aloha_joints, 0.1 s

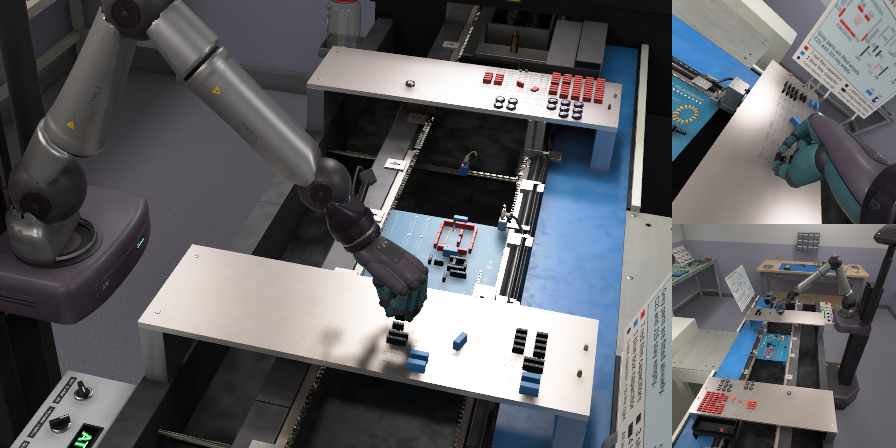R joints -10 30 -9 102 -10 10 20, 615 28 269, 3 -1 -100, 99 -10 3, 5, tips 15 32 124, 16 61 125, 7 44 69, -10 41 61, -21 39 55. Torso joints 744. Base. Camera 826 -1076 1196, -22 79 -57, 96 28 1
[-0.181, 0.521, -0.158, 1.784, -0.182, 0.177, 0.342, 0.05, 0.015, 0.032, 0.124, 0.016, 0.061, 0.125, 0.007, 0.044, 0.069, -0.010, 0.041, 0.061, -0.021, 0.039, 0.055, 0.744, 0.000, 0.000, 0.000]

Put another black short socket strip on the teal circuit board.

[-0.244, 0.483, -0.188, 1.758, -0.187, 0.248, 0.376, 0.00, 0.015, 0.038, 0.123, 0.016, 0.055, 0.124, 0.007, 0.044, 0.067, -0.010, 0.041, 0.060, -0.021, 0.039, 0.055, 0.744, 0.000, 0.000, 0.000]
